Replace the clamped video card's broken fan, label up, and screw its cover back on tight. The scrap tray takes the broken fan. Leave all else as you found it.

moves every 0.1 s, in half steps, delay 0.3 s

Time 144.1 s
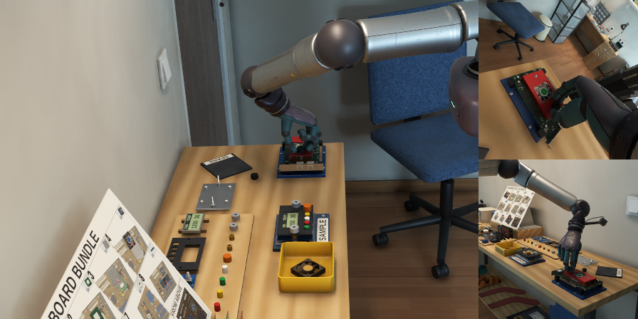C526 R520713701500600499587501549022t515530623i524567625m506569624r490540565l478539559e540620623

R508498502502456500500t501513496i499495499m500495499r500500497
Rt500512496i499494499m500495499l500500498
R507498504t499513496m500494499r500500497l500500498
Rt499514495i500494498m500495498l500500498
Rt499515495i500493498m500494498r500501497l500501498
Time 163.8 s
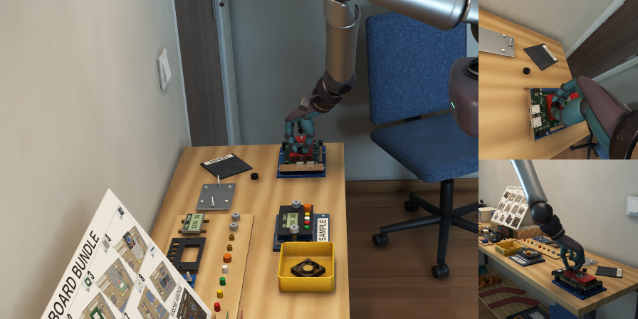C526 R521713700500600500427500568010t516535623i524559625m507561625r490543556l478542550e544589635

R502498500500566500500i498493498
R502498500500566500500
R502498500500566500500i498493498
R502498500500566500500
R502498500500566500500
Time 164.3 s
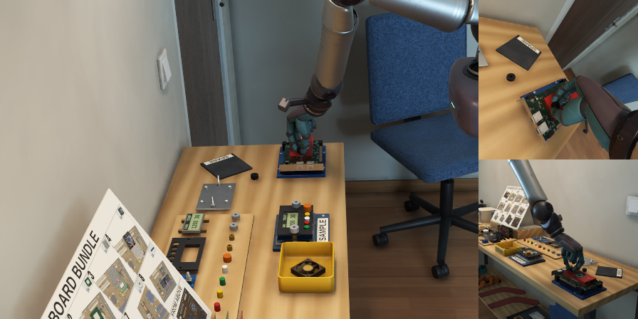C526 R520713700500600500460500592010t516535623i524560625m506561625r490543556l478542550e545589628

R502498500500566498500
R504498501500566498500t504516494m499490496e495524486
R504498501500566498500t504519493i498491497m499489496
R504498501500558500500t505521492i498490496m499488495
R504498501500546500500t505522491m500488494
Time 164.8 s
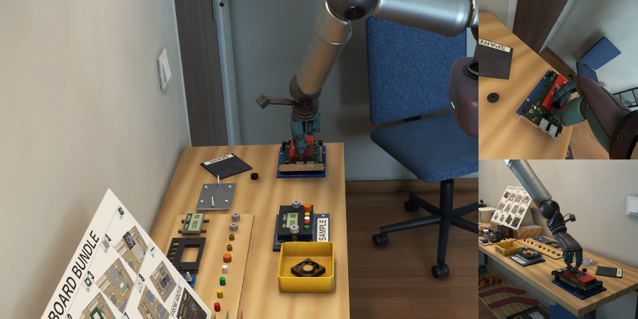C526 R520713700500600500506500600010t514534623i524559625m506561625r490543556l478542550e546594620

R504498501500532500500t506522491i498490496
R506498501500526500500
R506498501500522500500
R502498500500496500500
hold
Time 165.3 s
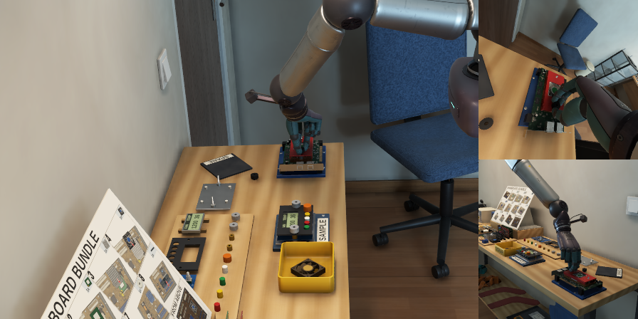C526 R520713700500600500540500591009t513535623i524559625m506561625r490543556l478542550e544599620

Rt508522491m499487494
hold
hold
Rt505515494i498493497m500491496
R502496500498500500500t502504499i499498499m500497499
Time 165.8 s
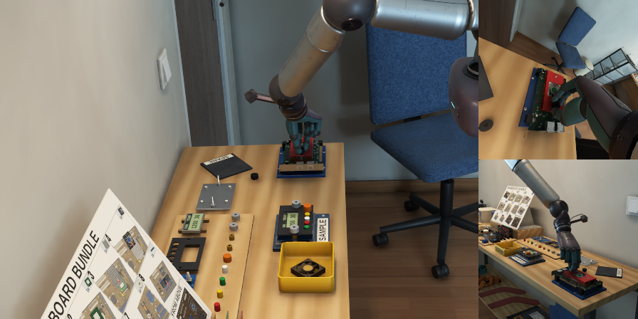C526 R520713700500600500541500591009t514535623i524559625m506560625r490543556l478542550e544599620

Rt500499500i500501500m500501500
Rt500497500i500503500m500503500
Rt500495500i500505500m500505500
Rt501493500i500507500m501506499r500499502l500499501
Rt501495501i499506501m501504500r500498506l501498505
Rt501497501i499503501m501501500r500499505l501497505
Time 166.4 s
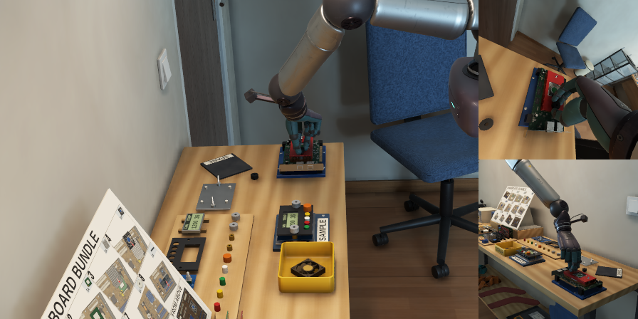C526 R520713700500600500540500592014t513533623i524561625m505563626r490543556l478542550e544599620

Rr500499503l501499506
R501500502i500499500r500498503
R503500505r500498503l500500503
Rr500499503
Rl500500501
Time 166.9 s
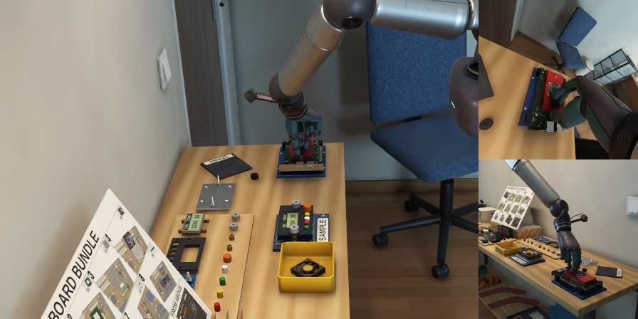C526 R520713700500600500540500591026t514527624i523568626m507568625r490541561l479539556e544598620

hold
Rr500501501
Rr500501501
Rr500501501
R502494500
R502482500
R502468500
R501458502500496500500
